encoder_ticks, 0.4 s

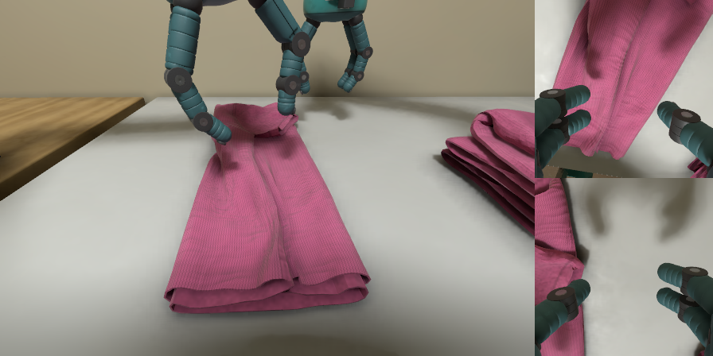R joints 125 43 -106 75 110 -70 132, 596 -100 77, 5 -4 -100, 17 -98 5, 56, tips 0 -37 146, 12 36 147, -12 36 147. L joints 95 47 -60 117 -92 88 25, 402 15 89, -3 -20 -98, 44 -88 17, 55, tips 0 37 145, 12 -36 146, -12 -36 147. Torso joints 411. Base. Head 0 34. Camera 188 0 158, 83 0 -56, 0 -100 0
3468,2539,839,2905,3297,1248,3555,56,0,-37,146,12,36,147,-12,36,147,3128,2581,1368,3377,1002,3049,2330,55,0,37,145,12,-36,146,-12,-36,147,411,0,0,2048,2048,2439

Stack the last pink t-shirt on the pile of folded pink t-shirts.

3441,2530,888,2852,3308,1232,3356,56,0,-37,146,12,36,147,-12,36,147,3119,2623,1386,3308,1009,3047,2382,56,0,37,146,12,-36,146,-12,-36,147,411,0,0,2048,2048,2439
